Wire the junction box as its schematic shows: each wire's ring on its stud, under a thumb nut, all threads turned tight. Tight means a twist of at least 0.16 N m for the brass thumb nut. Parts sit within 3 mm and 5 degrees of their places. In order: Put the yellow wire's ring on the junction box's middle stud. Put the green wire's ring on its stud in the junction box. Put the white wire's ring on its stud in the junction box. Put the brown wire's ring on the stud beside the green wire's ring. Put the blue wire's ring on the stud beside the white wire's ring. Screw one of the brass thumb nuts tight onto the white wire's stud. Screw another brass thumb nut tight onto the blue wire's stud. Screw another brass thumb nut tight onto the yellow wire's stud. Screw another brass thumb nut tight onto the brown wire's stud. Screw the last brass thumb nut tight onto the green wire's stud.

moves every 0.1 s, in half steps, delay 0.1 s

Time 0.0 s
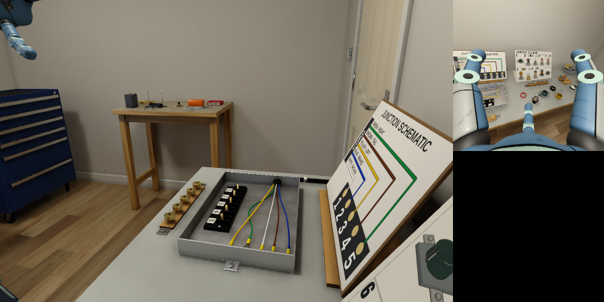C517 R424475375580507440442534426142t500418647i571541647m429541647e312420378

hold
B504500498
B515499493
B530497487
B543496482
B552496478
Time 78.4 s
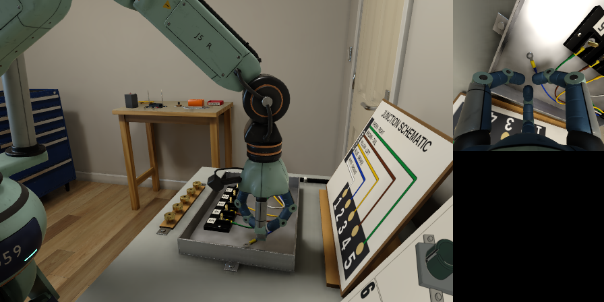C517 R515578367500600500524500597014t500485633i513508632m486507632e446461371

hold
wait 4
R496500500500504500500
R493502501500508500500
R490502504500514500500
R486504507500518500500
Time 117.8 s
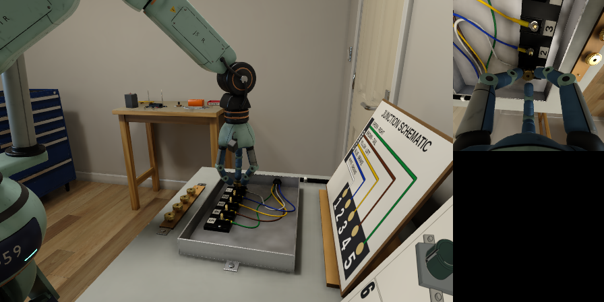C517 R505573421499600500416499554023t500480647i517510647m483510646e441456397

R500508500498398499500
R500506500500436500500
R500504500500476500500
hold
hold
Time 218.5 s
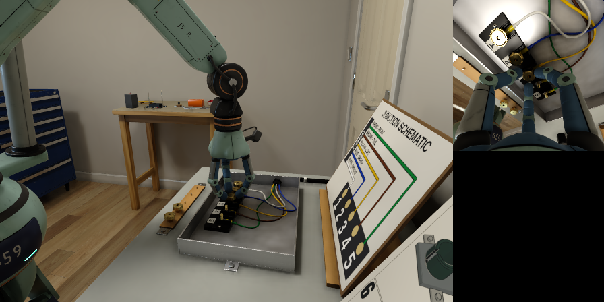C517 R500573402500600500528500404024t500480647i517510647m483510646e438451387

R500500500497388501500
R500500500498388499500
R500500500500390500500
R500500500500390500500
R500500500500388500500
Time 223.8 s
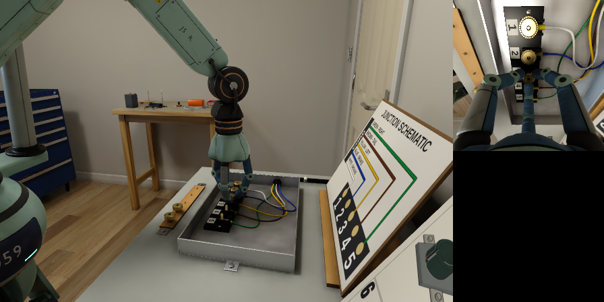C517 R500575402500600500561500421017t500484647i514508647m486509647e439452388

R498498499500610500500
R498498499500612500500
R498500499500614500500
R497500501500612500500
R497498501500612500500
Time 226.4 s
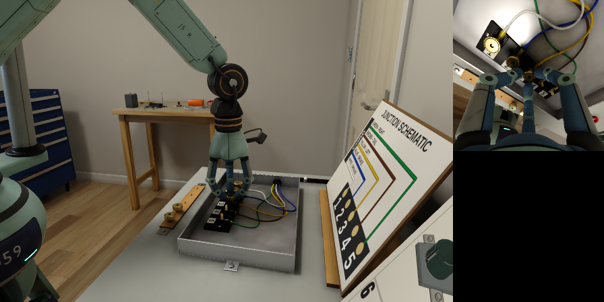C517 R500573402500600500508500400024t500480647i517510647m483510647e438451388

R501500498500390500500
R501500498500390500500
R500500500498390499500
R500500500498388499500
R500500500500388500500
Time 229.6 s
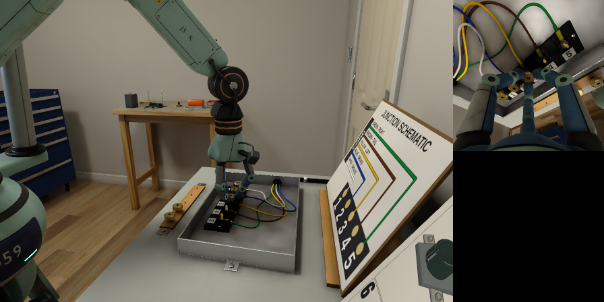C517 R500575402500600500400500499017t500483647i514509647m486508647e439452388

R500500500500588500500
R500498500500608500500
R498498499501612498500
R498500499501612498500
R498500499502612501500
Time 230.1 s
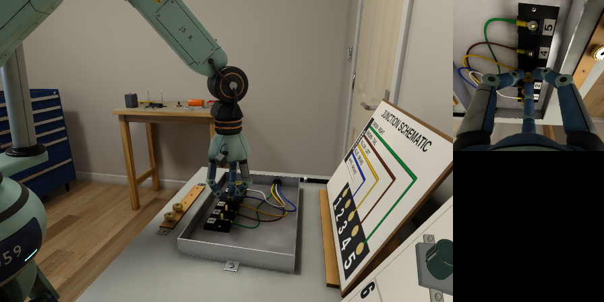C517 R500575402501600500433501574017t500483647i514508647m487509646e439451388

R498500499501612503500i487492493m510491494
R498500499499612502500
R497500501500610500500
R497500501500610500500
R498498499502612501500
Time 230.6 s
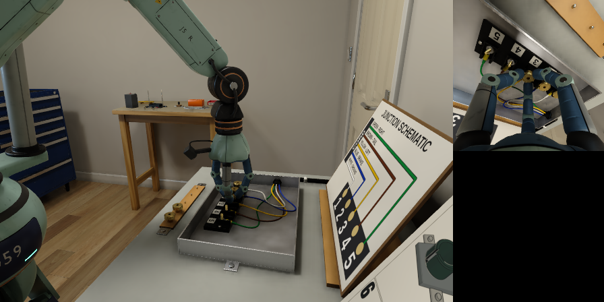C517 R500575402500600500530500595017t500483647i514508647m486507647e439452388

R497500501502610501500
R497500501500610500500
R497500501500612500500i488491493m513494493
R497500501500612500500
R499500502502612501500
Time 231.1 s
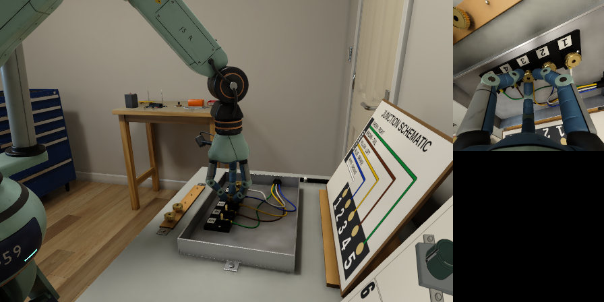C517 R500575402500600500597500523017t500484647i514507647m486508647e439452388

R498500504502612501500
R499500502500610500500
R499500502500610500500
R498498504500610500500
R499498502500612500500i487492493m512492493
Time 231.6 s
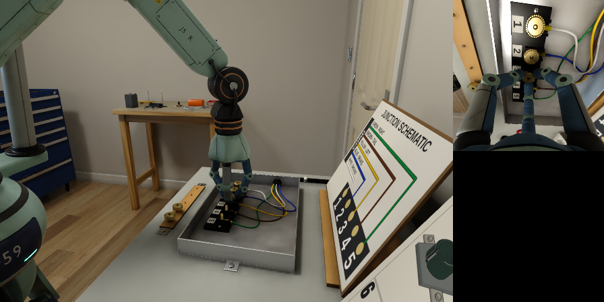C517 R500575402500600500569500428017t500484646i514508647m486508646e439452388

R501500503501612498500
R501500503501612498500
R501498503502612501500
R502500501502612501500
R500500500500612500500
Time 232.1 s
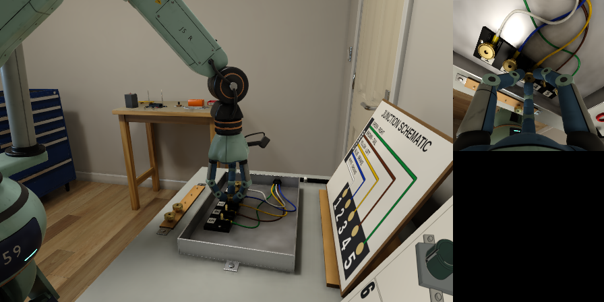C517 R500575402499600500473500404017t500484646i515509647m486508646e439452388

R500498500500612500500
R500500500500602500500
R500500500500564500500
R500498500500524500500
hold
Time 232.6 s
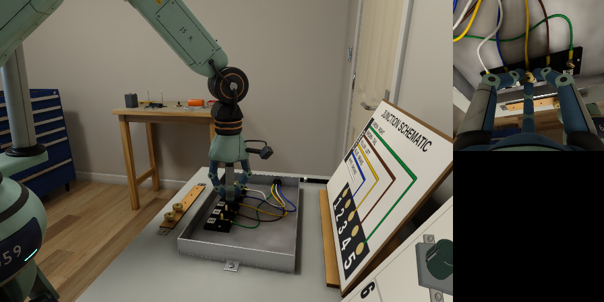C517 R500575402500600500412500453017t500484646i515508647m487508646e439452388

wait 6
Rt500505498i493496497m506496497
Rt500501500i499500500m501500500
Rt500498500i502501500m498501500
Rt500497500i502501500m498501500
Rt500498499
hold
Ri501501500
Ri501500499m499500500
R500496500500476500500i500500499
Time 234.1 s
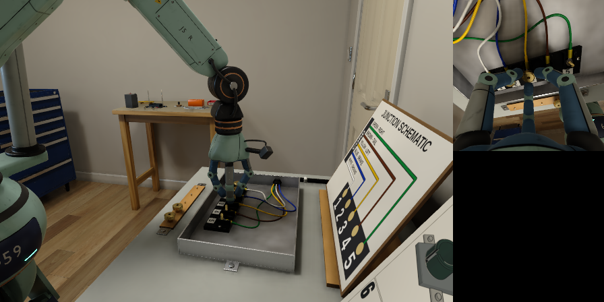C517 R500575402500600500411500454023t500480646i517510647m484509647e439452388

R500492500500432500500
R500492500500402500500
R500496500498392499500
R500498500498392499500
R500500500500392500500
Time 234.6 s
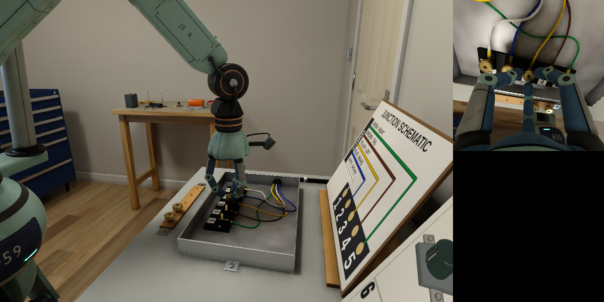C517 R500573402500600500456500410023t500480646i517510646m483509647e438451388

R500500500500392500500
R500500500500390500500
R500500500500392500500
R500500500500392500500
R500500500500390500500
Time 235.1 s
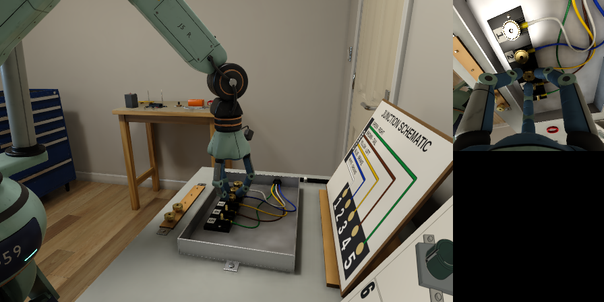C517 R500573402500600500552500415023t500480646i517510646m483509647e438451388

R500500500500390500500
R500500500497392501500
R500500500498392499500
R500504500500392500500
R500508500500392500500
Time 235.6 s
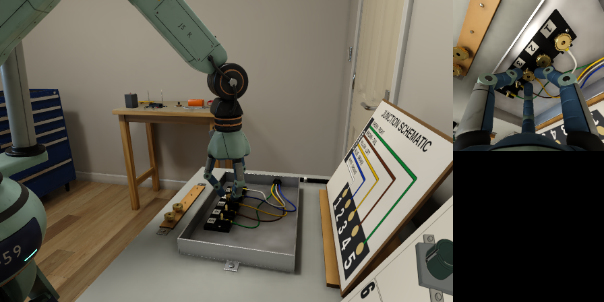C517 R500573402500600500600500500023t500480646i517510646m483509647e438451388

R500508500500416500500
R500504500500458500500
R500502500
Rm500501500
hold
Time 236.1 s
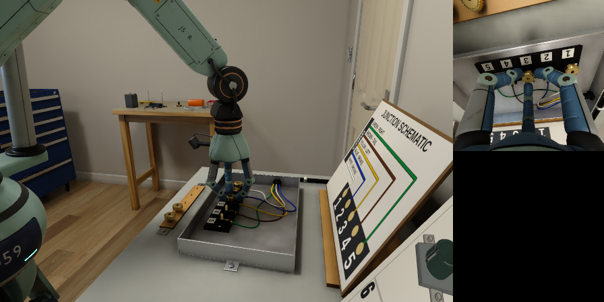C517 R500575402500600500583500556023t500480646i517510646m483510647e439451388

hold
Rt500504501i496498501m505497500
hold
Rt500505500i496497500m501499500
Rt500502499i498499499m503498499
Rt500506497i492496496m509495496
Rt500510495i488493493m514492493
R500500500500506500500m513492493
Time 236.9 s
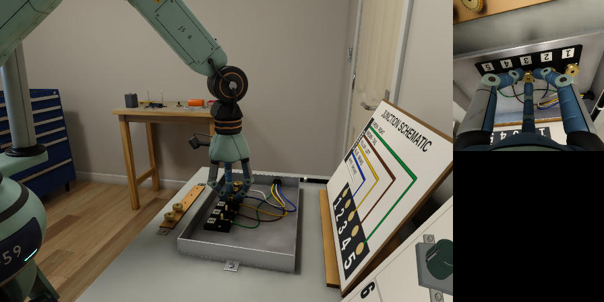C517 R500575402500600500583500556019t500483647i514509647m484509648e439451388

R500500500500542500500t500509496
R500500500500578500500
R500500500500596500500
R500500500500600500500t500510495i487493493m513491492
R500500500500598500500t500511495i486493493m514490492
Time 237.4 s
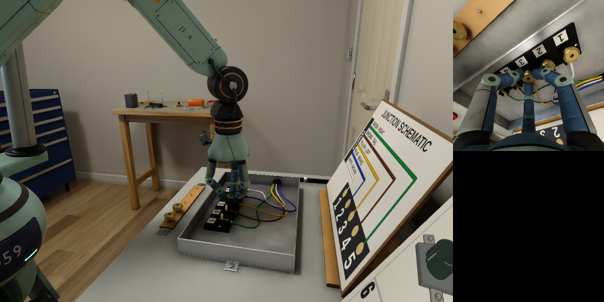C517 R500575402500600500599500511017t500484647i514508647m486509647e439451388

R500500500502598501500t500512494i484492491m515489491
R498500499502600501500
R498500499500600500500
R499500502500598500500
R499500502500590500500
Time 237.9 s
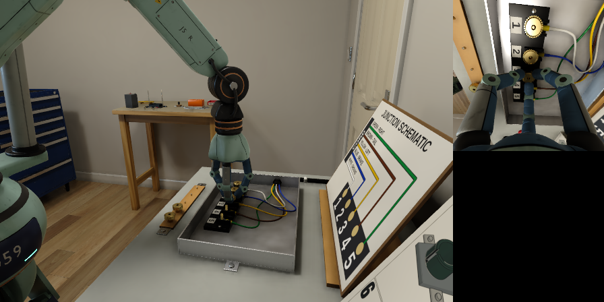C517 R500575402500600500568500427017t500484646i514508647m486509647e439452388

R498498499500558500500
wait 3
Rt500506497i492495496m508494496
Rt500501500i499500500m501500500
Rt500498500i502501500m498501500
R499500502t500497500i502502500m497502500
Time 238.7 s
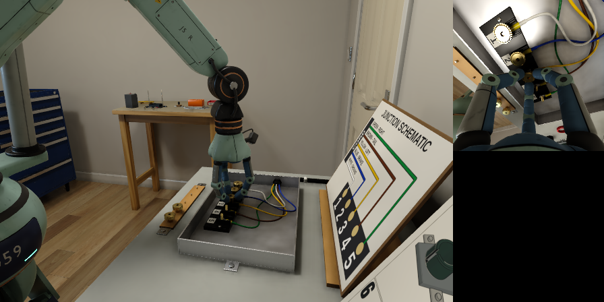C517 R500575402500600500531500405019t500483647i515509647m485510647e439452388

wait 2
Rm499500500
hold
R500498500
R500492500
R501486498500496500500i501500500
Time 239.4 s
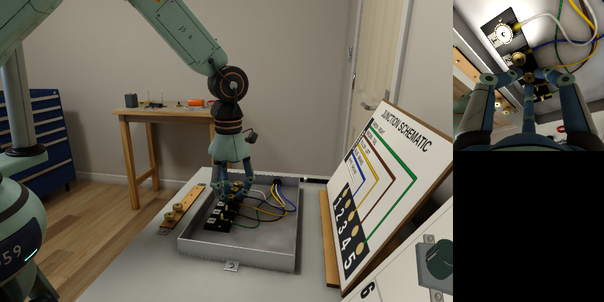C517 R500575402500600500531500405024t500480647i517510647m483511647e439451388

R503484497501488498500m500499500
R511488494499466497500
R520494489496436494500
R524498488495422491500
R524498488494424493500t500499500
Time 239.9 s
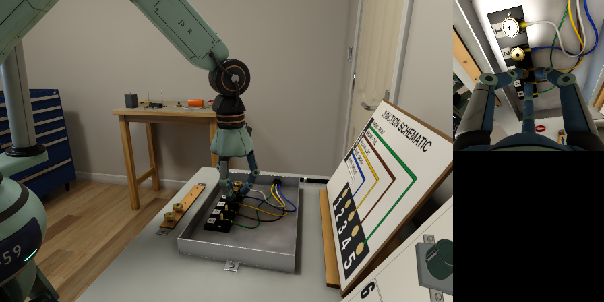C517 R503571401503600499561497421024t500480647i518510647m482510647e438450387

R520500489493432495500
R519500490491434494500
R522502489491430494500
R524504488490422494500
R520510489491434494500
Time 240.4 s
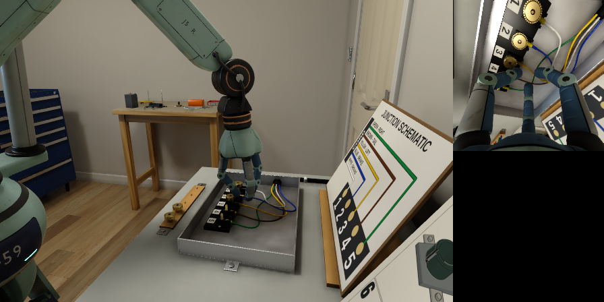C517 R509572398510599497597489477025t500480647i518510647m482510647e439451386

R511518494493460497500
R505522498496482498500
R502524501
R500518500
R501510503
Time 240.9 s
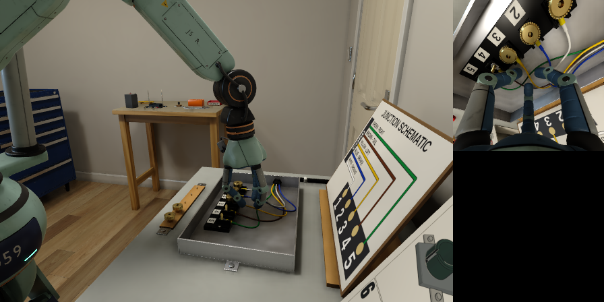C517 R512577396513599496599487504025t500480647i518510647m482510647e441454386

R501504507
R503500510
R503500510
R503500508
R502500505
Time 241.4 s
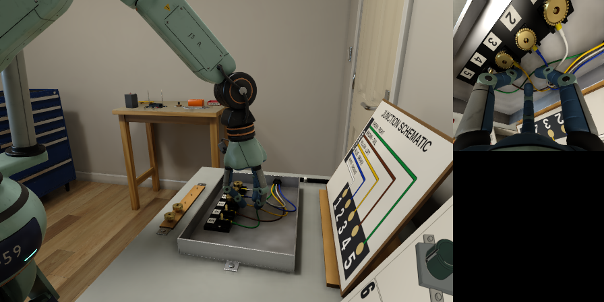C517 R512577398513599496599487504025t500479647i518510647m482510647e442455387

hold
R499498497
R498494495
R497486492
R499476493
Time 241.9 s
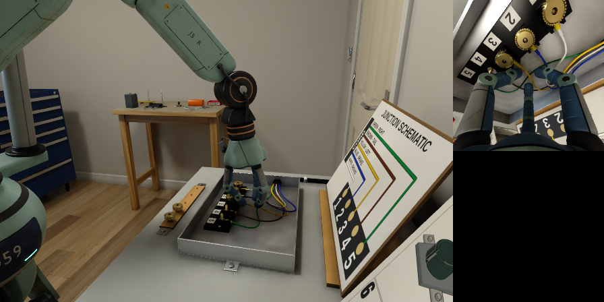C517 R512577398513599496599487504025t500479647i518510647m482510647e442455387

R500476496
hold
hold
hold
hold
hold
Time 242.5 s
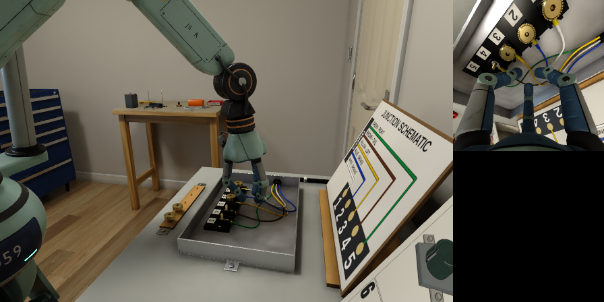C517 R512573397513599496599487504025t500479647i518510647m482510647e440453386

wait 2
R497496501500502500500
R494492504501504503500
R479492509503506508500
R464494515504508510500
R456498519505510515500
R453500520504510517500
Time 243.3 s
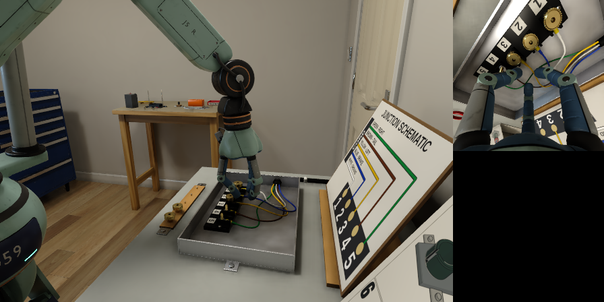C517 R508572399509600497600491499025t500479647i518510647m482510647e439451387

R469504513504508510500
R484506507502504505500
R495510502501502503500
R499514502
R500514500
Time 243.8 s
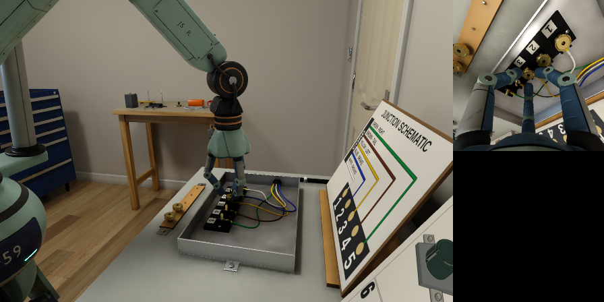C517 R500573402500600500600500493025t500479647i518510647m483510647e438450388

R500510500t500505500i495497500m505497500
R501504498
R502502496500506500500t500505500i496497500m505497500
R500502496500536500500t500503499i496497498m504497498
R499502497500568500500t500509496i488494493m511493494
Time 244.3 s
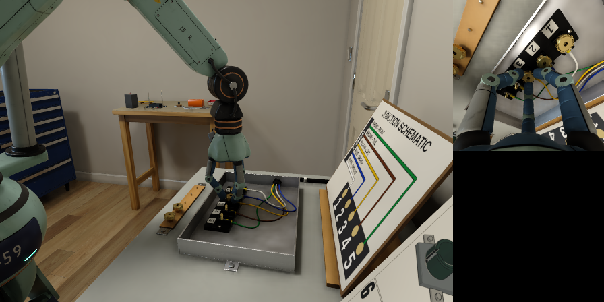C517 R500575402500600500600500493019t500482647i515509648m485509648e439451388

R499502497500584500500t500514493i480490488m517489489
R496502498500590500500t500515492i478490487m518488488
R496500498502590501500m517488489
R496500498502588501500i478492487m516488489
R496500498500590500500i478492488m515487489
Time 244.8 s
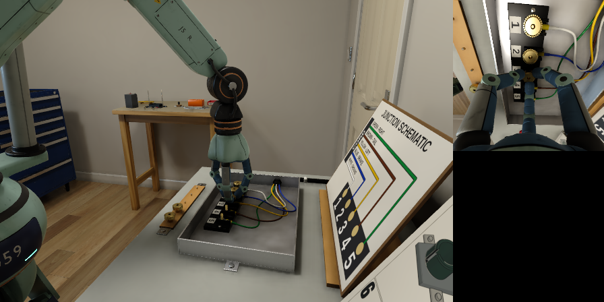C517 R500575402500600500568500427016t500484646i516507647m488509646e439451387

R496500500500590500500
R497500501500588500500
R497500501499588502500m513486491
R497500503502590501500i477492487m512485491
R497500503502590501500
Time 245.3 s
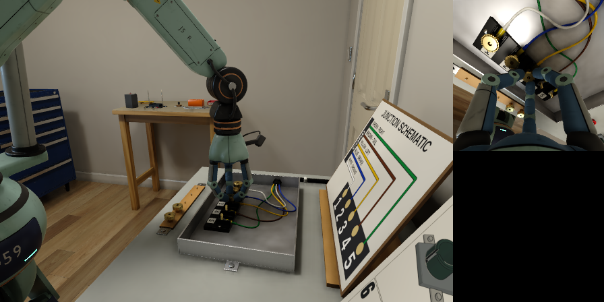C517 R500575402500600500493500400016t500484646i515507647m490510645e439451388

R498500504500590500500
R498500504500582500500i477493487m509484491
R498498504500552500500
R499500502t501514492i476495487m507481491
hold
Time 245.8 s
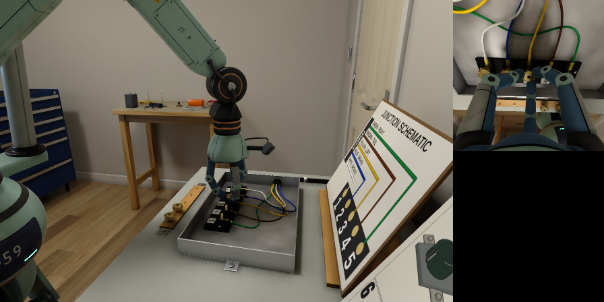C517 R499575402500600500430500429016t500483646i517506647m492511645e439451388

R499498502500502500500t501515492i474496487m506480492
Rt501515493i474497487
Rt501515493m506480492
Rt501511495i481493491m508492495
R498500499t500503499i493498497m505501499
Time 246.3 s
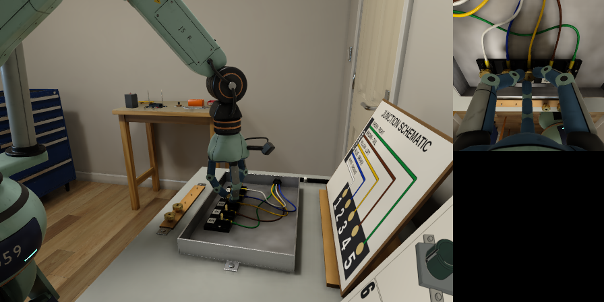C517 R500575403500600500429500430015t500485646i517507647m487502645e439451388

Rt500498500i501499499m501505500
Rt500496500i502501499m499506500
Rm499505500
Rm500504500
Rm501503500
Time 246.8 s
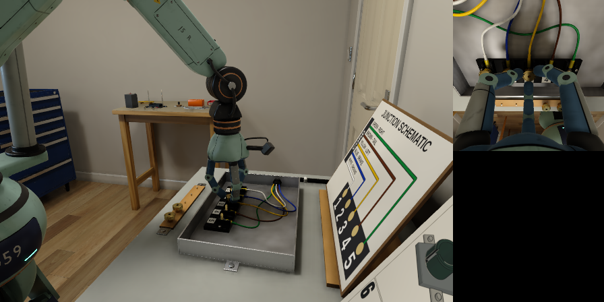C517 R499575403500600500428500430021t500481646i520507647m487508645e439451388

Ri500501500m500503500
Ri499502500m497501501
Ri498502500m496500501
Ri498502500m496499501
Rt500494501i503504500m493502501
R500494500
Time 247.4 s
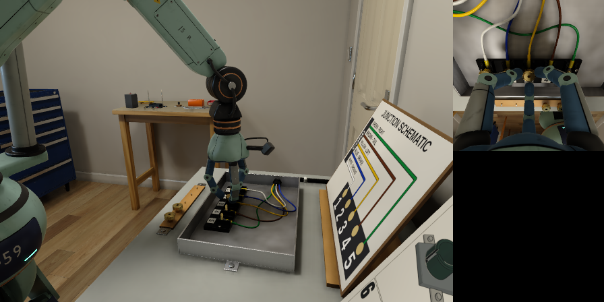C517 R499575403500600500428500430024t500480646i519510647m484511646e439451388

R500486500m495502500
R497478501500494500500t500497500
R496474500500484500500t500495500i504503500m495502500
R494478500500468500500t500488500i511506500m489506500
R490488498500450500500i510506500
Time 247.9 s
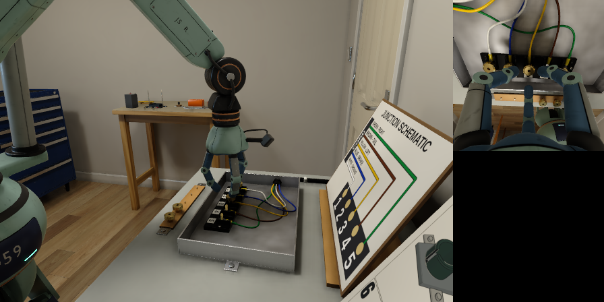C517 R499570403500600500434500424039t500472647i524514647m476514647e437449387

R484496498499430502500
R480498496499414502500
R479500498500406500500
R477500497500402500500
R479500498500402500500
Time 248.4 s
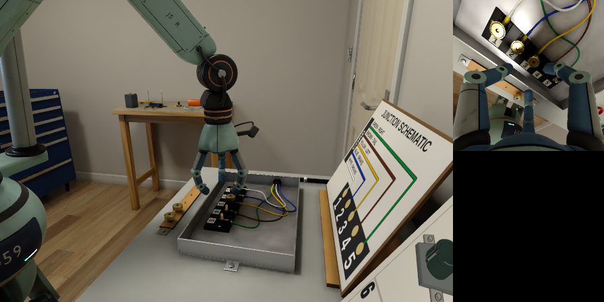C517 R494569402500600500502500400059t500463647i533519647m468519647e434446387

R480500496500400500500
R477500497500400500500
R477500497500398500500
R477500497498398499500
R478500495498400499500
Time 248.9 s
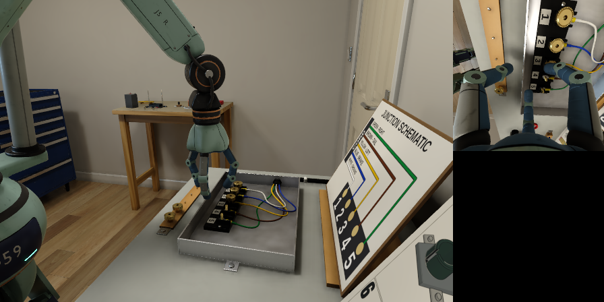C517 R488569401500600500582500442059t500462647i533519647m468519647e431443386

R479500498499400502500
R477500497499400502500
R479500498500400500500
R477500497500402500500
R478500495497400501500
